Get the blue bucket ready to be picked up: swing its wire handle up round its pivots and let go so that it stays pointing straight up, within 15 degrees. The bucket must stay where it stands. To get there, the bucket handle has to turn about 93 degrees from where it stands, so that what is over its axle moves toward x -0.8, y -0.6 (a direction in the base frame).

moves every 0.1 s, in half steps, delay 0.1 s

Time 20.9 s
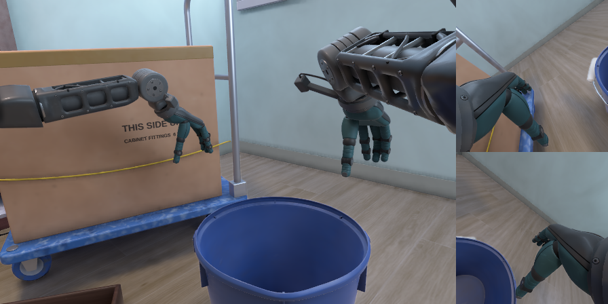C515 R561548393500600499569501572096t515488623i521606624m504606625r487607622e546500284 L472556455499600500431499428096t515512623i521394624m504394625r487393622e380508389

hold
Lt507496501i500497499m500499500
Lt537474501i501491496m500491499r500496499
Lt558443487i503475486m500478495r499487495
Lt551417467i505469479m500461482r497472485
Lt512410453i505470475m500464479r495469480
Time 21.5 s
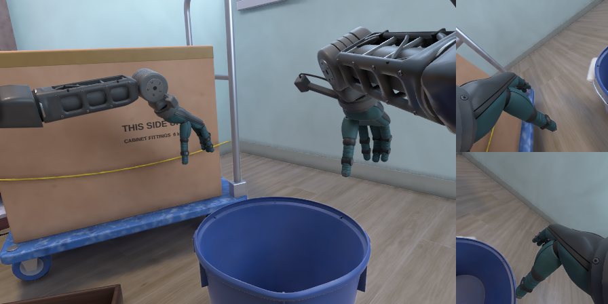C515 R561548393500600499569501572096t515488623i521606624m504606625r487607622e546500284 L472556455499600500431499428090t550490624i522386621m504384624r487388620e380508389

Lt487436463m500480487
Li501495495m501493493r498491492
Lt488490496i500500499m501500499
Li499520512m500511507r501505504
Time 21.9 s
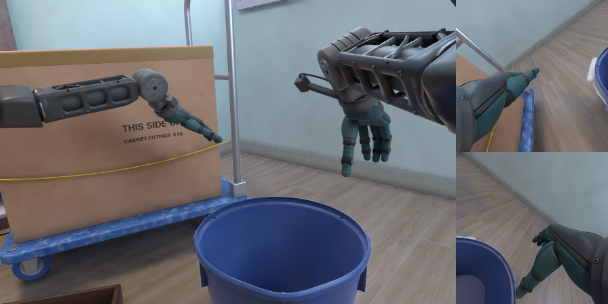C515 R561548393500600499569501572096t515488623i521606624m504606625r487607622e546500284 L472556455499600500431499428032t564402577i526359600m504350606r483358601e380508389

Lt500501501i497543513m500535515r502523513
Lt505505503i497552504m500555509r503546512
Lt504505503i498540494m500548498r503551503
Lt504504502m500530494r502538494
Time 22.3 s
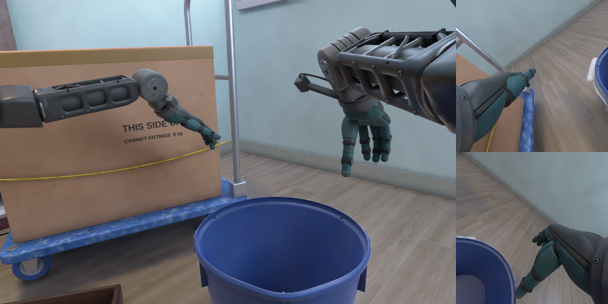C515 R561548393500600499569501572096t515488623i521606624m504606625r487607622e546500284 L472556455499600500431499428000t561400578i524399613m504384619r485382614e380508389

Li500507496
Lm500506498
Lr500503497
R506498498 L504502499498498501500r500502498
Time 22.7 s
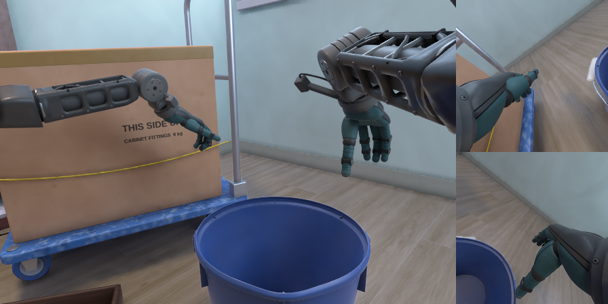C515 R561548393500600499569501572096t515488623i521606624m504606625r487607622e546500284 L472556455499600500431499428000t564404580i523419605m504414613r487419608e380508389

R515496495 L511502495497496503500
R536490489 L524506490494492506500
R559484482 L539512484490486509500
R580478475 L554516477487480510500
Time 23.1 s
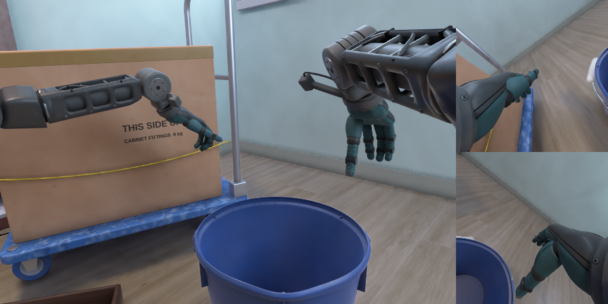C515 R564547392500600499569501572096t515488623i521606624m504606625r487607622e547499283 L474557454497600498433496426000t565404580i523419605m504416611r487421606e383510389

R592474471 L566518471483476512500
R592474471 L572518469481474512500
R582476474 L574518469479472513500e600504506
R563482480 L574516469479472513500e589494525
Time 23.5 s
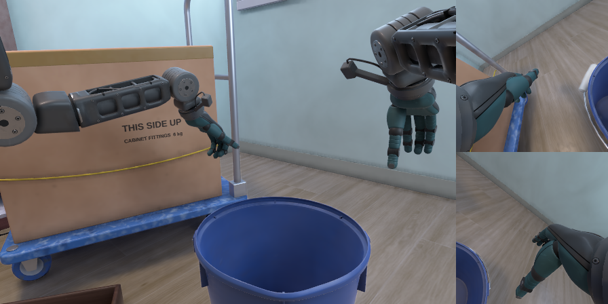C515 R582542387500600499569501572096t515488623i521606624m504606625r487607622e552494279 L486560449491598485446482418000t565404580i523419605m504416611r487421606e400513389

R542486487 L572516469479472513500e580484540
R521494493 L573518471476474512500e577476545
L573518471476474510500e578472541
L576518468477472507500e578468536
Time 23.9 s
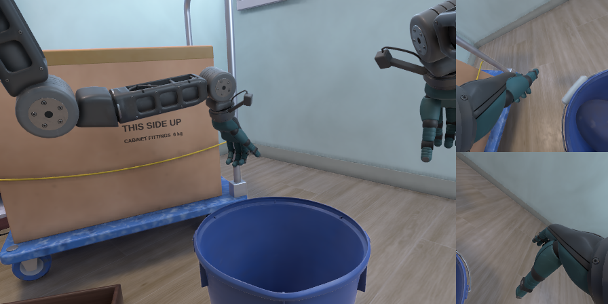C515 R591539384500600499569501572096t515488623i521606624m504606625r487607622e555491277 L501564442487594468465465413000t565404580i523419605m504416611r487421606e417510395

L576520468476472505500e577462533
R500500500 L571518472478474503500e577462520
L562516477480478502500e573468507
L547514481486484502500
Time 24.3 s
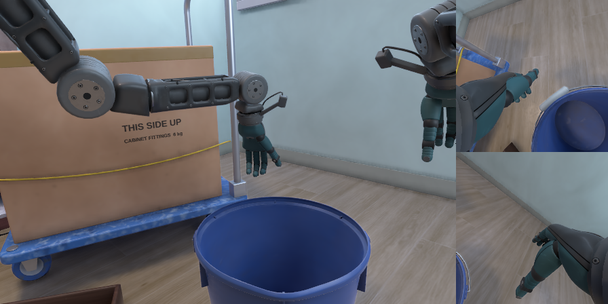C515 R592539384500600499569501572096t515488623i521606624m504606625r487607622e555490277 L516567435490586450484450415000t565404580i523419605m504416611r487421606e433503402

L529510487490490501500
L515506493
L505502496498498501500
hold
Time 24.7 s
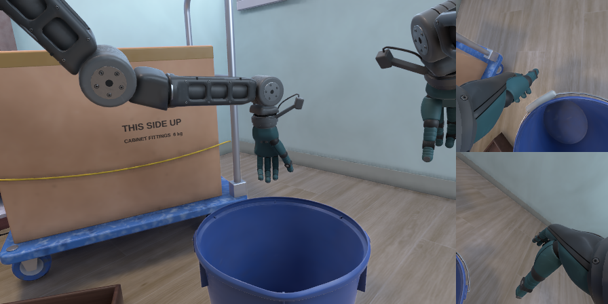C515 R592539384500600499569501572096t515488623i521606624m504606625r487607622e555491277 L524569432494582443491443419000t565404580i523419605m504416611r487421606e442499402

hold
L501502502
L499512503
L499524503
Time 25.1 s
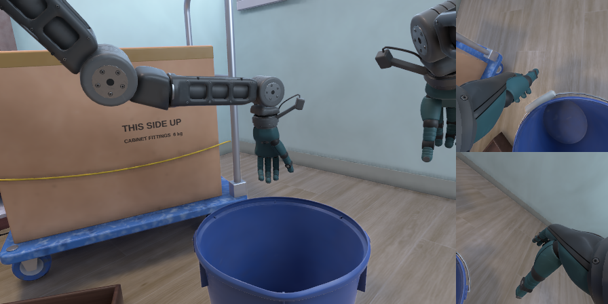C515 R591539384500600499569501572096t515488623i521606624m504606625r487607622e555491277 L524570432494582443492443419000t565404580i523419605m504416611r487421606e443499401

L501544502
L503560501
L503568497499500498500
L502566493e526478504
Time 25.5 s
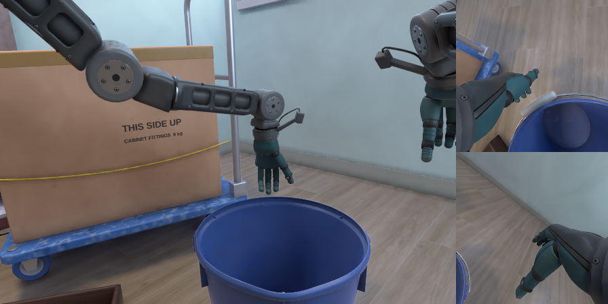C515 R591539384500600499569501572096t515488623i521606624m504606625r487607622e555491277 L524579432493582443492442419000t565404580i523419605m504416611r487421606e446497401

L501556489e525478505
L498548488502500499500e526478502
L498540482e520486496
L497530478e509494495
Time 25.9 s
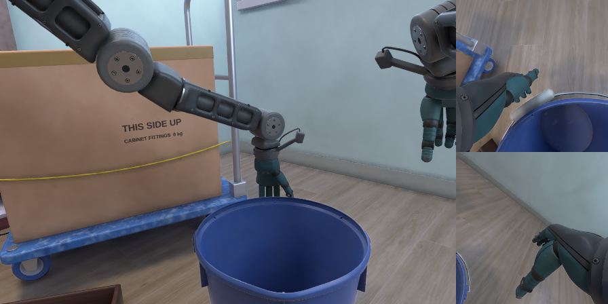C515 R591539384500600499569501572096t515488623i521606624m504606625r487607622e555491277 L524591429494582443491442419000t565404580i523419605m504416611r487421606e452493402

L498516473e489510497
L496502472e469522501
L495488478e460526506
L496476487e461522510
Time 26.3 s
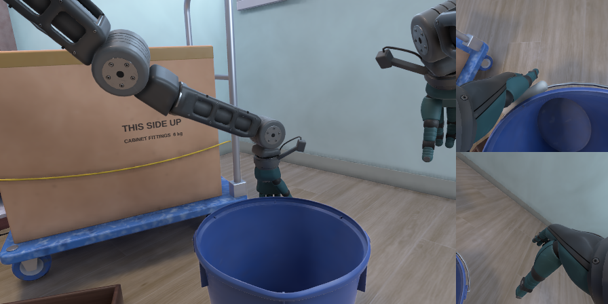C515 R592539384500600499569501572096t515488623i521606624m504606625r487607622e555491277 L523593424494582443491443419000t565404580i523419605m504416611r487421606e451494401

L499466496e468514512
L501462502
L501456504
L501450502
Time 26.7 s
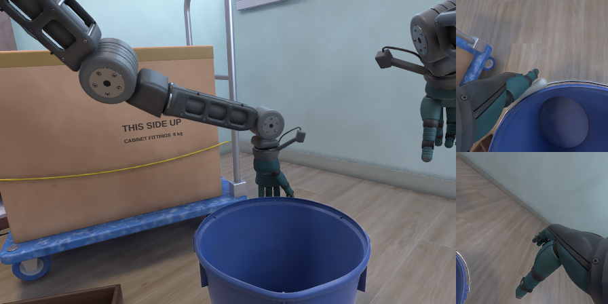C515 R591539384500600499569501572096t515488623i521606624m504606625r487607622e555491277 L523586423494582443491443418000t565404580i523419605m504416611r487421606e444497403

L499442498
L500434494502500499500
L500426485
L497420476504500501500
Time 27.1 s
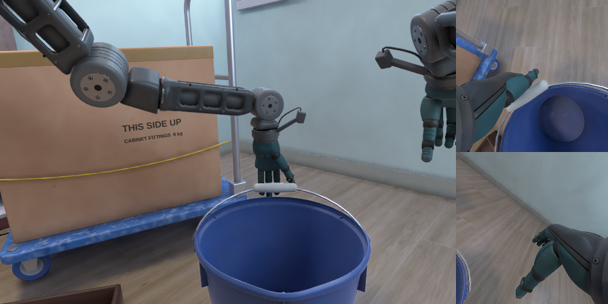C515 R591539384500600499569501572096t515488623i521606624m504606625r487607622e555491277 L523574423495583444491444418000t565404580i523419605m504416611r487421606e438499406

L496416466504500501500
L495418456506500500500
L494422445506502500500e479498515
L493428437506502500500r500501500e484492522
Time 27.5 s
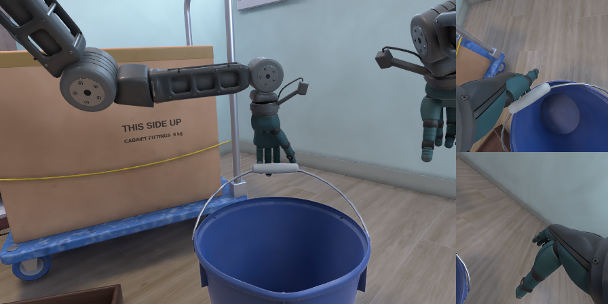C515 R591539384500600499569501572096t515488623i521606624m504606625r487607622e555491277 L522557416495585447491447415000t565404580i523419605m504416611r487421606e432501407

L491436432506500500500e491496511
L492446427506500500500
L491458425504500501500e501506491
L493468431504500499500e505496503
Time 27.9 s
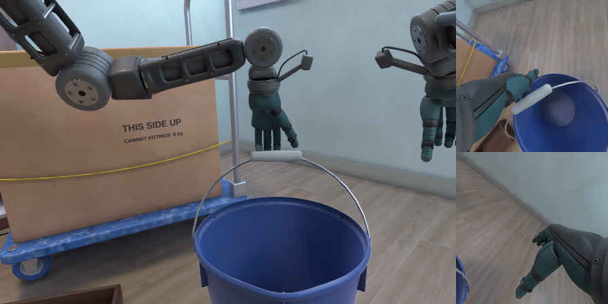C515 R591539384500600499569501572096t515488623i521606624m504606625r487607622e555491277 L521545402496588452491452413000t565404580i523419605m504416611r487422606e429500409

L494476441e506496505
L496482453503502501500e507500496
L496490459e508502493
L498492465500500500500e506496500
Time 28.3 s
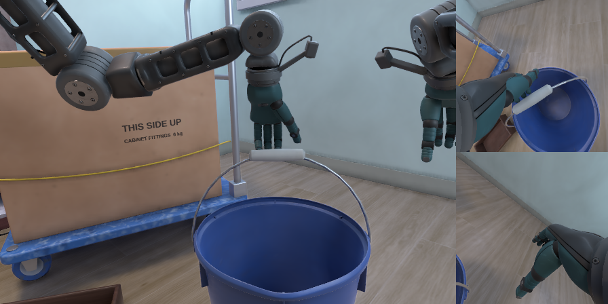C515 R591539384500600499569501572096t515488623i521606624m504606625r487607622e555491277 L520540391496589454490454412000t565404580i523419605m504416611r487422606e430500409

L496496474e504494507
L496496480502500499500e504494507
L498498486e505496503
L499498490
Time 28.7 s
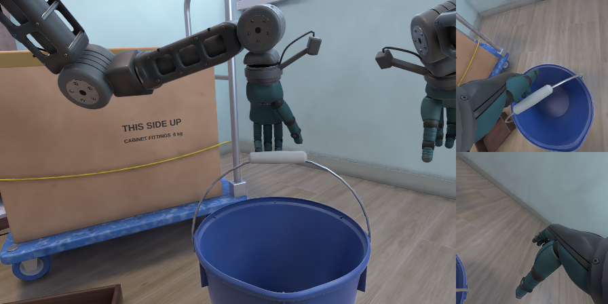C515 R591539384500600499569501572096t515488623i521606624m504606625r487607622e555491277 L519539385496589455490455411000t565404580i523419605m504416611r487422606e431500409

hold
hold
hold
hold
L501500510
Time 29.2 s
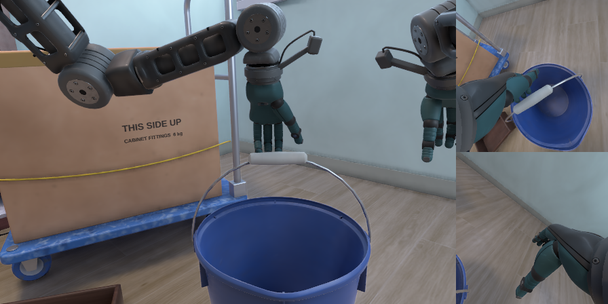C515 R591539384500600499569501572096t515488623i521606624m504606625r487607622e555491277 L519539384496589455490455411000t565404580i523419605m504416611r487422606e432499409

L504498520
L505496536
L505490551
L506476567
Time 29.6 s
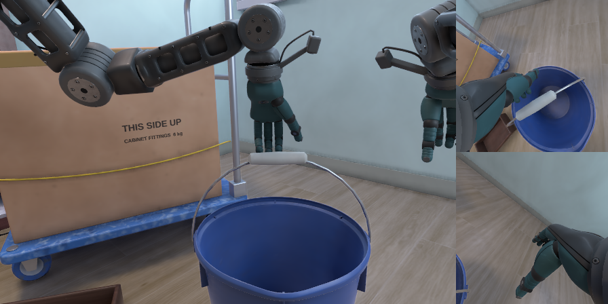C515 R591539384500600499569501572096t515488623i521606624m504606625r487607622e555491277 L520539389496589455490455411000t565404580i523419605m504416611r487422606e431499410

L509460575
L508446567
L506442553
L504450534
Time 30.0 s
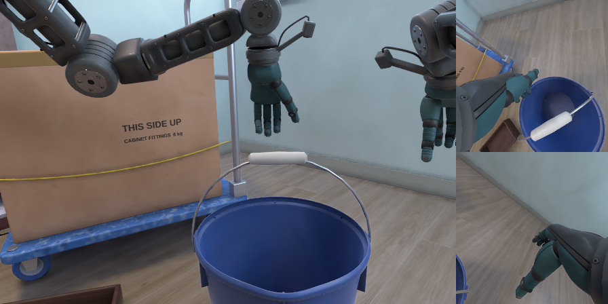C515 R591539384500600499569501572096t515488623i521606624m504606625r487607622e555491277 L521530403496589455490455411000t565404580i523419605m504416611r487422606e432495416

L502466518
L500484506
hold
hold
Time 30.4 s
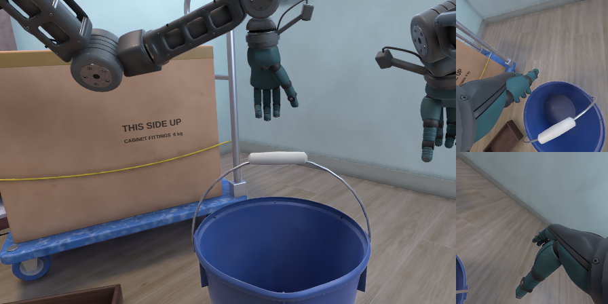C515 R591539384500600499569501572096t515488623i521606624m504606625r487607622e555491277 L521524407496589455490455411000t565404580i523419605m504416611r487422606e433492418

hold
hold
hold
hold
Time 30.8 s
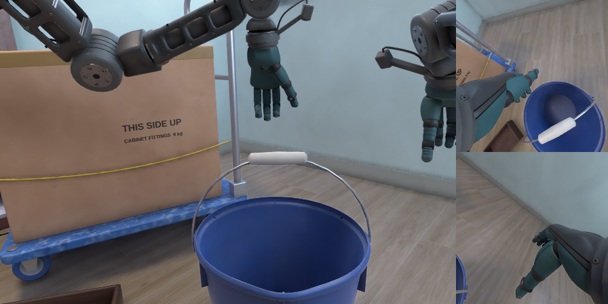C515 R591539384500600499569501572096t515488623i521606624m504606625r487607622e555491277 L521524407496589455490455411000t565404580i523419605m504416611r487422606e433492418

hold
hold
hold
hold
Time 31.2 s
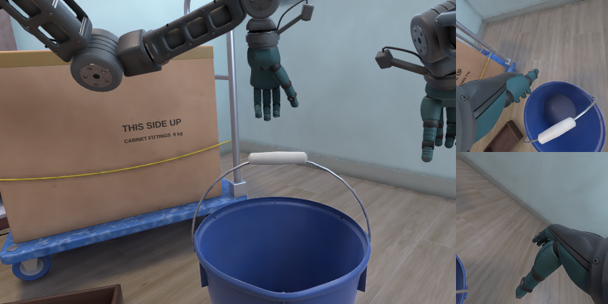C515 R591539384500600499569501572096t515488623i521606624m504606625r487607622e555491277 L521524407496589455490455411000t565404580i523419605m504416611r487422606e433492418

done
